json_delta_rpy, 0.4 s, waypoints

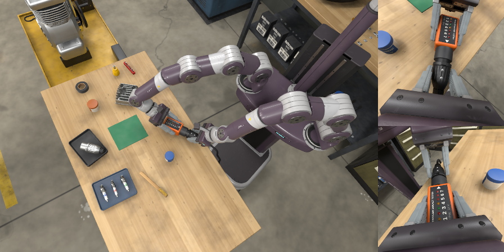R 431 -306 28, -28 79 -54, 94 34 1, 56. L 399 -216 29, 17 -57 -80, -94 -33 3, 42. Base. Camera 773 -1 1060, -35 -23 -91, -70 71 9

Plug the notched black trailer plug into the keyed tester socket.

{"right": {"position": {"x": -2.7, "y": 4.9, "z": -2.3}, "rotation": {"roll": 0.6, "pitch": 0.1, "yaw": 0.4}, "grip": 0.49}, "left": {"position": {"x": 3.1, "y": -7.0, "z": 0.8}, "rotation": {"roll": -0.8, "pitch": -0.3, "yaw": 0.1}, "grip": 0.35}, "base": {"forward": -0.1, "left": -0.2, "turn_left": 0.0}}
